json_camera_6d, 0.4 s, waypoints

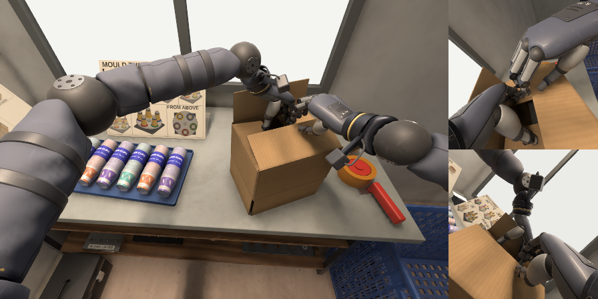R 192 -67 535, -19 16 97, -42 -90 7, 17, tips 16 33 123, 21 65 125, 4 65 125, -13 65 122, -28 67 109. L 152 -63 593, 7 79 61, -86 36 -37, 82, tips 14 1 126, 21 -94 126, 4 -98 125, -13 -100 122, -27 -99 105. Base. Head 4 46. Camera 1390, 0 -70 -72
{"right": {"position": [0.192, -0.067, 0.535], "rotation": [-0.886, 0.396, -0.242, -0.423, -0.904, 0.070], "gripper": 0.017, "thumb": [0.016, 0.033, 0.123], "index": [0.021, 0.065, 0.125], "middle": [0.004, 0.065, 0.125], "ring": [-0.013, 0.065, 0.122], "little": [-0.028, 0.067, 0.109]}, "left": {"position": [0.152, -0.063, 0.593], "rotation": [0.510, 0.495, -0.704, -0.858, 0.356, -0.371], "gripper": 0.082, "thumb": [0.014, 0.001, 0.126], "index": [0.021, -0.094, 0.126], "middle": [0.004, -0.098, 0.125], "ring": [-0.013, -0.100, 0.122], "little": [-0.027, -0.099, 0.105]}, "base": [0.000, 0.000, 0.000], "head": [0.062, 0.800]}

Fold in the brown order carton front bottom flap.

{"right": {"position": [0.198, -0.045, 0.545], "rotation": [-0.708, 0.651, -0.273, -0.678, -0.735, 0.004], "gripper": 0.024, "thumb": [0.015, 0.026, 0.125], "index": [0.020, 0.065, 0.125], "middle": [0.004, 0.064, 0.125], "ring": [-0.013, 0.065, 0.122], "little": [-0.027, 0.067, 0.109]}, "left": {"position": [0.152, -0.060, 0.596], "rotation": [0.509, 0.493, -0.706, -0.858, 0.354, -0.371], "gripper": 0.087, "thumb": [0.015, 0.005, 0.125], "index": [0.021, -0.097, 0.125], "middle": [0.004, -0.099, 0.125], "ring": [-0.013, -0.099, 0.122], "little": [-0.028, -0.099, 0.105]}, "base": [0.000, 0.000, 0.000], "head": [0.061, 0.800]}
